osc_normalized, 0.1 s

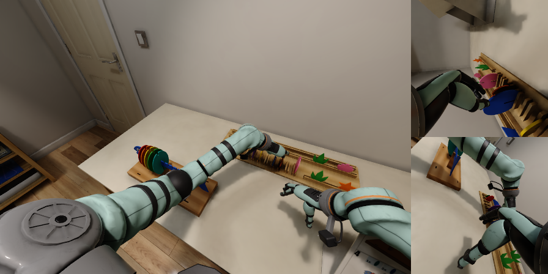R 421 -61 913, 0 0 -100, 64 77 0, 81, tips 13 -11 103, 18 88 105, 3 89 106. L 646 29 880, 66 -6 -75, 5 100 -4, 12, tips 13 -27 105, 17 -52 106, 3 -52 106. Base. Head 30 37. Camera 125 43 1394, 62 40 -67, 50 -87 -5

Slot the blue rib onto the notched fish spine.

[0.000, 0.000, 0.000, 0.000, 0.000, 0.000, -1.00, 0.000, 0.000, 0.000, 0.000, 0.000, 0.000, 0.000, 0.000, 0.000, 0.025, 0.007, -0.023, -0.012, -0.006, 0.014, 0.71, 0.000, 0.000, 0.000, 0.000, 0.000, 0.000, 0.000, 0.000, 0.000, 0.000, 0.000, 0.000, 0.000, 0.000]
